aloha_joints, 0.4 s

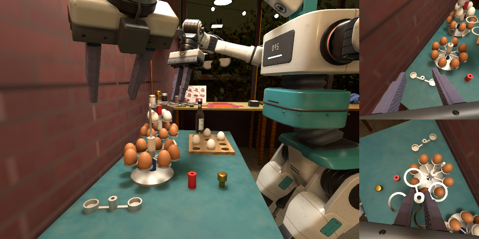R joints 106 18 -95 93 -82 71 24, 493 36 277, 21 27 -94, 78 -62 -1, 21. L joints 88 61 -73 66 -61 76 -54, 608 347 316, 38 -60 -71, -84 -54 0, 59. Torso joints 292. Base. Camera 483 698 339, 1 -98 -21, -100 0 -1
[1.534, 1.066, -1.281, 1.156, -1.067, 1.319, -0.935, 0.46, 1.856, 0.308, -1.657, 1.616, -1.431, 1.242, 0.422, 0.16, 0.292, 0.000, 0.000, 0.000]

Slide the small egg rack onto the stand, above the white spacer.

[1.535, 1.067, -1.281, 1.158, -1.067, 1.319, -0.934, 0.46, 1.825, 0.162, -1.595, 1.200, -1.346, 1.329, 0.007, 0.00, 0.292, 0.000, 0.000, 0.000]
